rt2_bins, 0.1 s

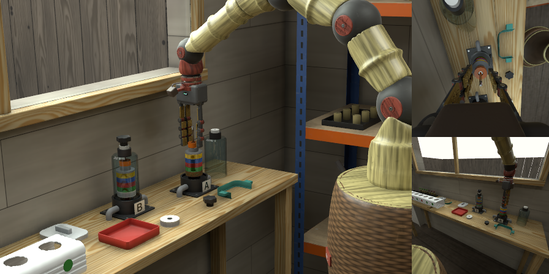R 543 -517 165, 0 0 -100, -75 67 0, 42. Base. Camera 465 1496 695, 2 -97 -25, -100 -1 -2

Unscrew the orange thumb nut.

0 128 128 127 128 128 83 174 128 128 128
